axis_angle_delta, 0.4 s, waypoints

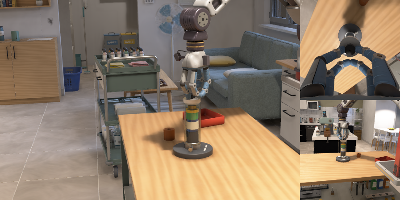R 781 323 212, 0 0 -100, -76 -65 0, 20, tips 18 -18 146, 18 19 146, -18 6 142, -18 -6 142. Camera 1114 1885 572, -11 -97 -23, -99 12 -3

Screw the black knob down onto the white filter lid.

position: -0.1 -0.1 0.0; rotation: 0.01 -0.01 1.00 3.0; gripper: 2.2; thumb: 0.0 -0.1 0.0; index: 0.0 0.0 -0.1; middle: 0.0 0.1 0.0; ring: 0.0 -0.1 0.0
